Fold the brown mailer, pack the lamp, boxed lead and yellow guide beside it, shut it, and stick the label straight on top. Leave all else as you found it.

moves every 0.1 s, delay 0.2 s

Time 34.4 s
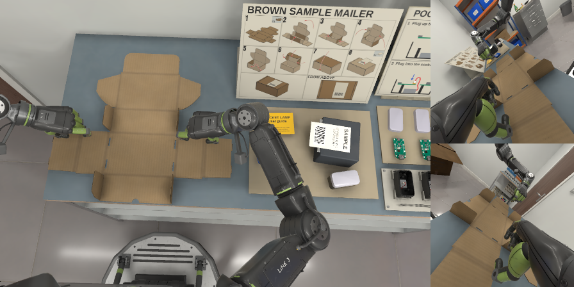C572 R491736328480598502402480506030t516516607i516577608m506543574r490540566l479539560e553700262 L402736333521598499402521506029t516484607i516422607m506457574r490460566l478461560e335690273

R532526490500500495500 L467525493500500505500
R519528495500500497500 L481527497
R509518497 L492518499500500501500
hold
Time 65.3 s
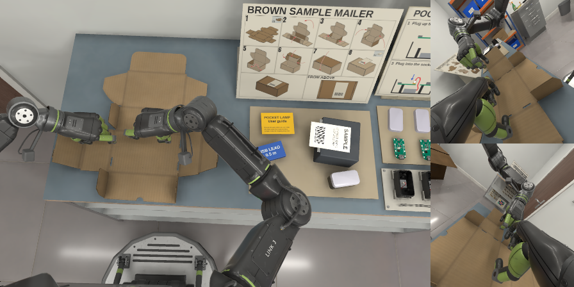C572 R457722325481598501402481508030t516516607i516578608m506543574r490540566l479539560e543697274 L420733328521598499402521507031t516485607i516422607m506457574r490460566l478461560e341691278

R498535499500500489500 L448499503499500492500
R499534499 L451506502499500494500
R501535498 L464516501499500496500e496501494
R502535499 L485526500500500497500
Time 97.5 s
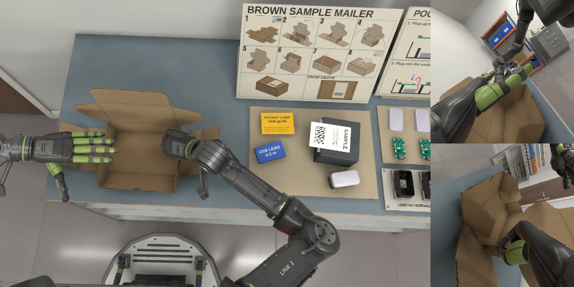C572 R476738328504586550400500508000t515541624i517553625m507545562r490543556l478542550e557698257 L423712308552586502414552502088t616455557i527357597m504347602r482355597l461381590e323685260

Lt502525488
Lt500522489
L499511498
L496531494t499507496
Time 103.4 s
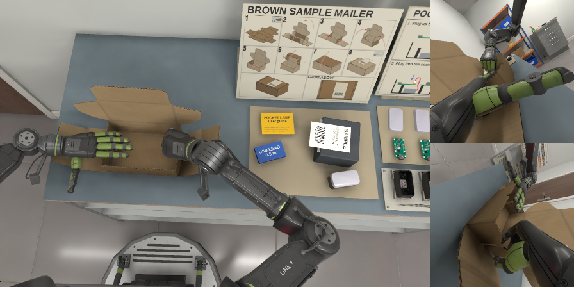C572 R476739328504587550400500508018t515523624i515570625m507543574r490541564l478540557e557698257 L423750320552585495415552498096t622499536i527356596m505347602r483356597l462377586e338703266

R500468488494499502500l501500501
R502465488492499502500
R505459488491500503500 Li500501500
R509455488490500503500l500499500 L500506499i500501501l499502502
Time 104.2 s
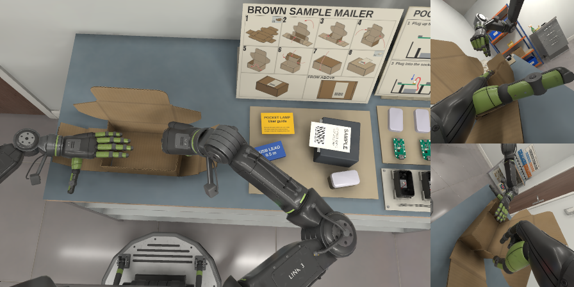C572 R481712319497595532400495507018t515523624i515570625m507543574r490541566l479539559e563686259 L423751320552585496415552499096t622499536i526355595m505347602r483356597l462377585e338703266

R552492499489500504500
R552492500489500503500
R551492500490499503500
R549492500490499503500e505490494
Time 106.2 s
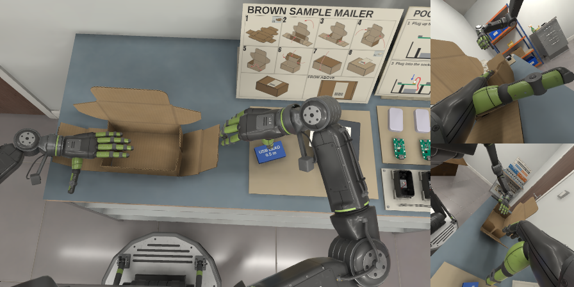C572 R522702316486599501401486508096t515488623i521605624m504604626r488601622l472597606e572675248 L424751320552585496415552499096t622499536i526355595m505347602r483356597l462375584e338703266

Rt500502501i500499501m500499500r500500499l499500500 Li500499499
R502512500500500504500t500515501i500488501m500488500r500489500l500490505 Li500501501
R507532499501500510500i500487501r500489500l500491504
R508543499501500511500i500493500m500489499r500489500l500495502 Li500501501
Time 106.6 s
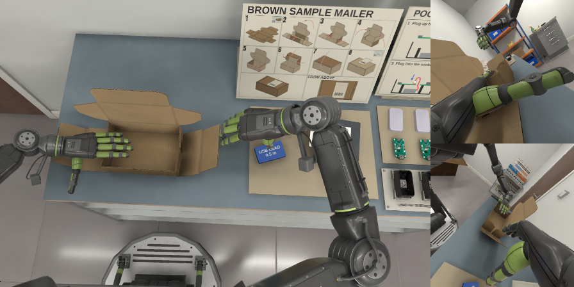C572 R522703316485599502401485508096t515489623i521604625m504605625r488605622l472601604e572675248 L424750320552585496415552499096t622499536i526354594m505347602r483356597l463376584e338703266

R504543500501500509500i500496500m500495500r500496500l500499500 Li500499500
R498539501500500505500t499511499i500484500m500485500r500485500l500493501
R494534501500500502500t500500498i500496500m500496500r500496500l499500500 Li499500500
R494523500t500497499i500503500m500502500r500502500l499505498 Li499501501
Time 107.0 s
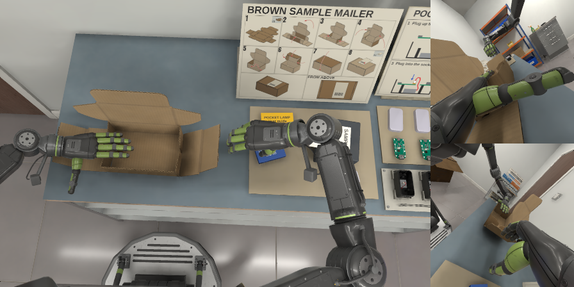C572 R524721316471596503405471508072t515505625i521591625m504592625r488592622l473589609e572681244 L424750320552585496415552499096t622499536i526354594m505347602r483356597l463376584e338703266

R497509500l500506498
Rl500506498
hold
R495494501500500497500
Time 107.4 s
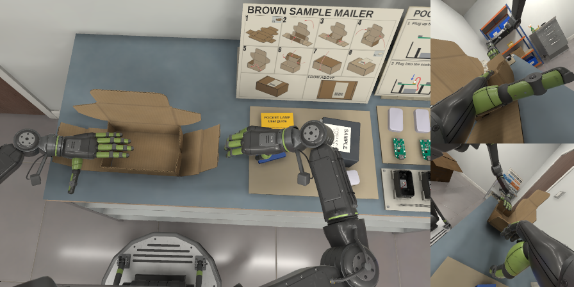C572 R522729316470595503405470508071t515504624i521590626m504590625r488591622l473588610e570686244 L424750320552585496415552499096t622499536i526355594m505347602r483356597l463376584e338703266

R488487502499500492500
R483482502499500490500
R481481502499500490500
R480482502499500492500
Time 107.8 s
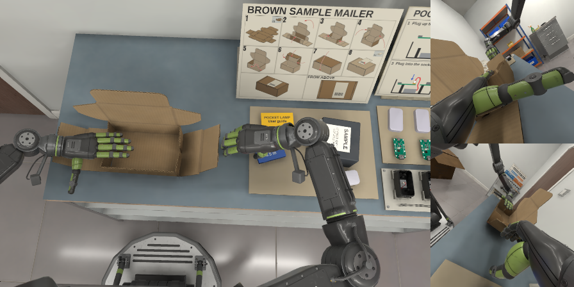C572 R519726316477597502403477508072t515504624i521591626m504591625r488592622l473591608e570684245 L424750320552585496415552499096t622499536i526355594m505347602r483356597l463376584e338703266

R477484502e497495511
R474487502
R472489502
R471492502
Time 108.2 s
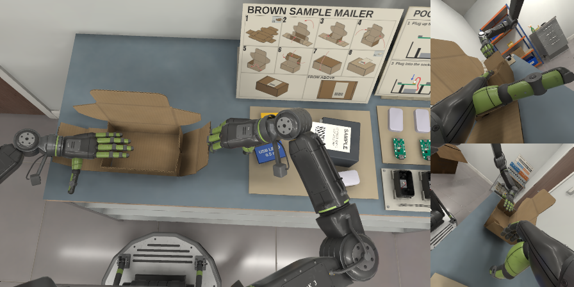C572 R510718317486599501401486508072t515504624i521591626m504590625r488592622l473591608e569682249 L424750320552585496415552499096t622499536i526355594m505347602r483356597l463376584e338703266

R470494503
R469498503m500501500
R468502503
R467503503 Li500500501
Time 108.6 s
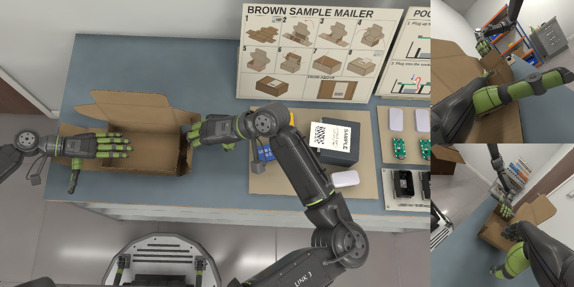C572 R498715318486599501401486508072t515504624i521591626m504591625r488592622l473591608e566683255 L424750320552585496415552499096t622499536i526355594m505347602r483356597l463376584e338703266

R467504503
R471504503
R478506502 Ll498503503
R481510501 Li500501501
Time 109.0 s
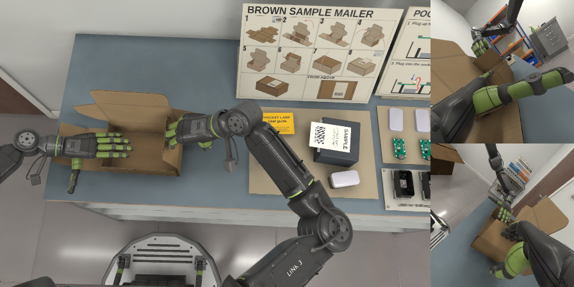C572 R483716319486599501401486508073t515503624i521591626m504591625r488592622l473591608e560687262 L424750320552585496415552499096t622499536i526354594m505347602r483356597l463376584e338703266

R480516501
R481522502e491508505
R484526502
R490524501i500503499 Ll497501501
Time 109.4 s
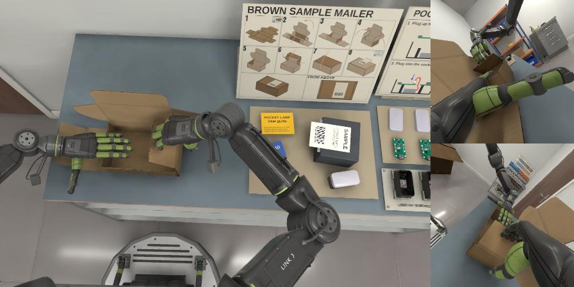C572 R475722320486599501401486508071t515503624i521589626m504591625r488592622l473591608e555690266 L424750320552585497415552499096t622499536i526355595m505347602r483356597l463377586e338703266

R496520500
R499513500i500501500 Li501501501
Ri500499500 Li501501501
Ll498503503
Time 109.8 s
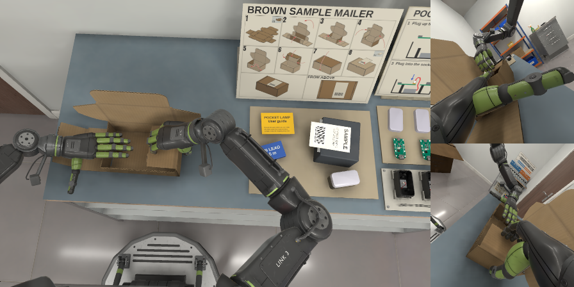C572 R471731320486599501401486508073t515503624i521591625m504591625r488592622l473591608e553694267 L423750320552585496415552499096t622500536i526354594m505347602r483356597l463376585e338703266

Ri500499500 Li499500500
hold
hold
hold
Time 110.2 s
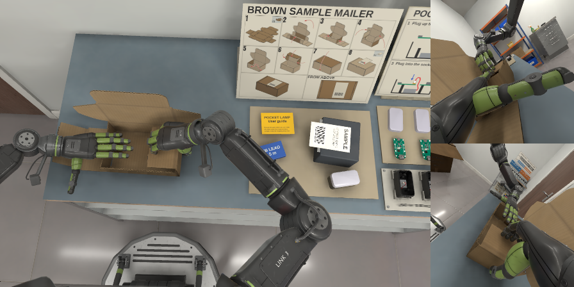C572 R471732320486599501401486508072t515503624i521590625m504591625r488592622l473591608e552695266 L424750320552585496415552499096t622500536i527355595m505347602r483356597l463377586e338703266

R501501501m500499500 Li500500501
Ll497501501
hold
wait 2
Rm500499501 Li500501501
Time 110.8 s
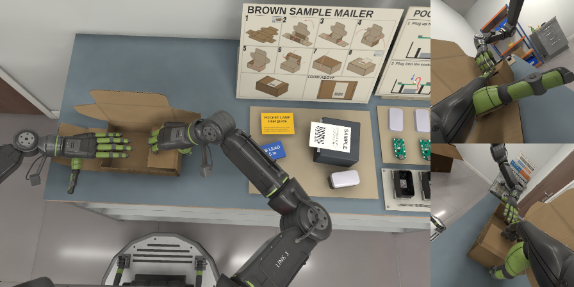C572 R471732320486599501401486508073t515503624i521591625m504591625r488592622l473591608e552695266 L423750320552585496415552499096t622500536i526354594m505347602r483356597l462376585e338703266

R500501500500500499500t500507500i500494500m500495500r500496500l500495501
R498504501500500498500m500495500 Ll499503503
R497506501500500497500i500494500m500495500r500496500l499496500
R496506500500500496500t500505500i500495500m500495500r500496500l499501499 Li499500500
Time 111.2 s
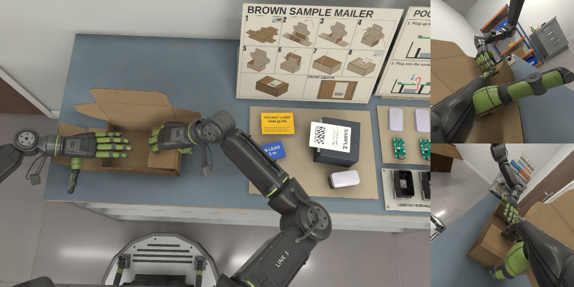C572 R471732320486599501401486508070t515505624i521589625m504590625r488591622l473589609e552695266 L423750320552585496415552499096t622500536i526355595m505347602r483356597l462376584e338703266

R497506500500500496500t500505500i500495500m500495500r500496500l499503498 Ll497502502
R498506500500500497500i500495500m500495500r500496500l499507498 Li499500501
R500506501499500497500t500499500i500495500m500495500r500495500l499508498 Li500501501
R502507500499500497500t500504500i500498500m500499500r500492500
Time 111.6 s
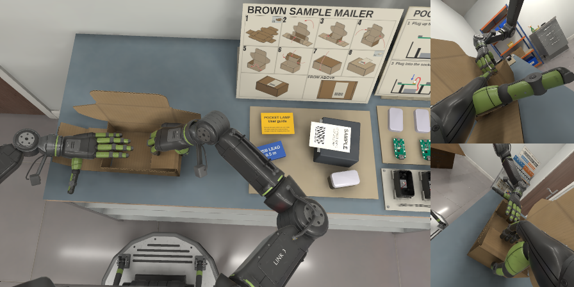C572 R470735320491600501401491508055t515512624i521581625m504584625r488585622l473582611e551695268 L424750320552585496415552499096t622500536i526355594m505347602r483356597l463377586e338703266

R503507500500500497500t500508500i500498500 Li501501501
R503507500500500496500t500508500i500497500m500499500r500495500 Li501499498
R503506500500500496500t500506500i500496500m500498500r500497500
R503505500500500497500i500495500m500497500r500497500
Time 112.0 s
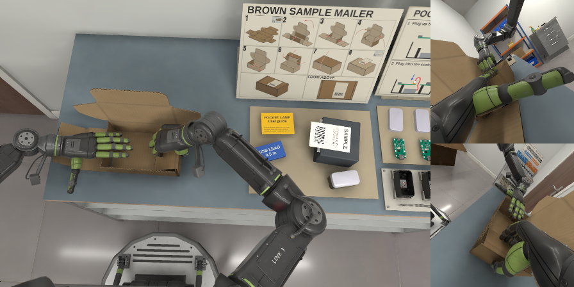C572 R471738320495600500400495508049t515516624i521579625m504581625r488577622l472590609e550695269 L424750320552585496415552499096t622500536i526356597m505347602r483356597l462377586e338703266

R503505500500500497500t500504500i500495500m500497500r500497500
R503504500499500497500t500504500i500495500m500497500r500497499
R503504500499500497500t500504499i500495499m500497499r500497500
R503504500500500497500t500504499i500495499m500497500r500496500
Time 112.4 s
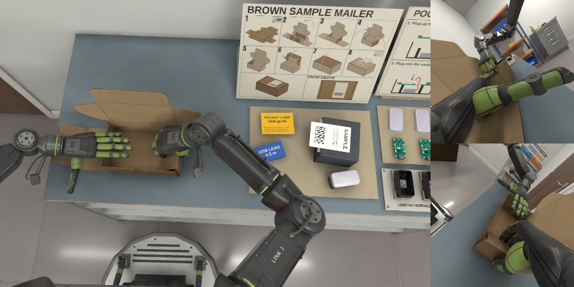C572 R472740320500600500400500508041t515521624i521575625m504578625r488574622l472590609e550695269 L423750320552585496415552499096t622500536i526356597m505347602r483356597l462377586e338703266

R503503500500500497500t500504499m500497500
R503502500
R504502500i500497500m500498500
R504503500t500501500i500497500r500498499
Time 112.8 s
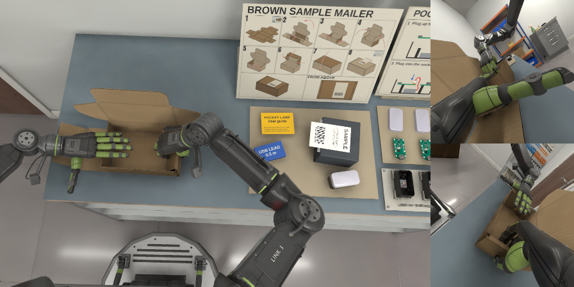C572 R473742320505600500400505508032t515526623i521571625m504574625r488570622l472590609e549695270 L423750320552585496415552499096t622500536i526356597m505347602r483356597l462377585e338703266

R504502500t500501500i500497500m500499500 Ll498502502
R503502500t500502500i500497500m500499500r500499500
R502501500t500503500i500496500m500498500
Rt500504500i500495500m500498500
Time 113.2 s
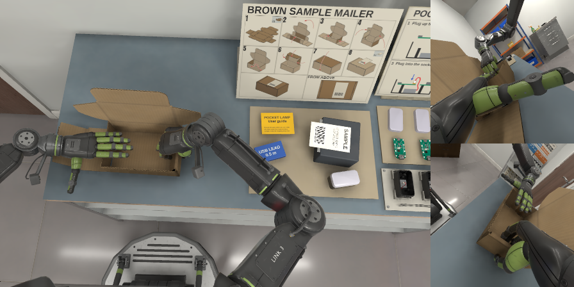C572 R475742320505600500400505508029t515528623i521570625m504572625r488569621l472590609e550695269 L423750320552585496415552499096t622500536i526356597m505347602r483356597l462377585e338703266

R500500500500500500500t500505499i500494499m500497500 L500500500500500500500
Rt500506499i500492499m500496500r500498500
R501500500t500506498i500492498m500496499
Rt500507498i500492498r500498499 L501501499i501498497
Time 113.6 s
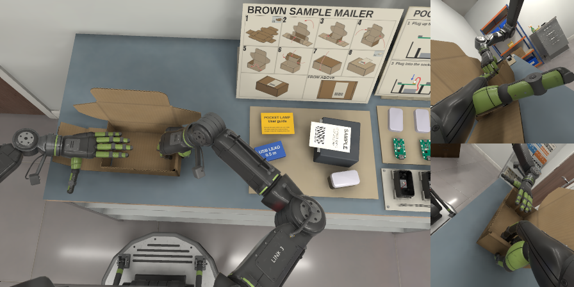C572 R474742320505600500400505508023t516532623i521569625m504571625r488569622l472590609e550695269 L423750321553585497415553499096t622500536i526357597m505347602r483356597l462378587e338703265

Rt501509497i500491498m500496499r500498499
Rt501510497
R503500499t501511497i499490498 L501505499497500502500
R504501498t501512497m500496499 L501510498495500503500
R505502498500501499500t501512496i499488497l500499500 L500511498495500503500i500497496
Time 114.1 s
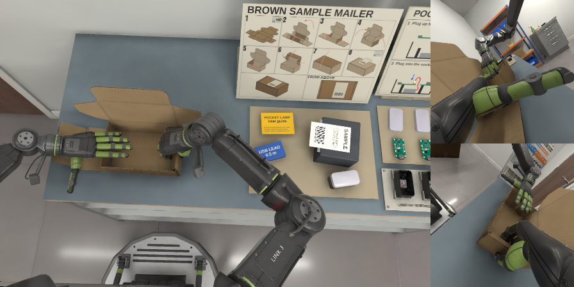C572 R474742320505600500400505508021t516533623i521568625m504569625r488568621l472590609e550695269 L423750321553585497415553499096t622500536i527357598m505347602r483356597l461379587e338703265

R506502498t502513496i500487497m500494498 Li500498497l499501501
R506502499t502513495i500486496
R507502499t502514495i500485496m500493498r500497499l500498500
R508502498t502515495i499484496
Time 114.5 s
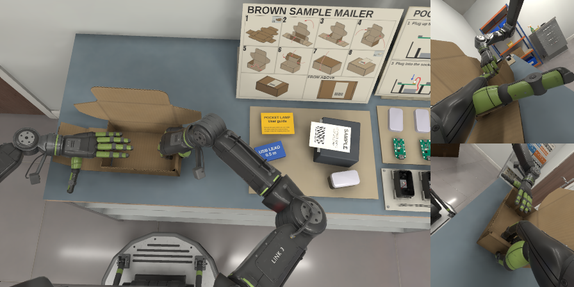C572 R475742320505600500400505508020t515534623i521569626m504570625r488569621l472589609e550695269 L423750320552586495414552499096t622500536i526356597m505347602r483356597l463376585e338703266

R508502498t502515494m500492497l500498501
R508502499t503515494i500482495m500491497l500498500
Rt503516494r501496499l500499500
Rt503516493i500481494m501490497
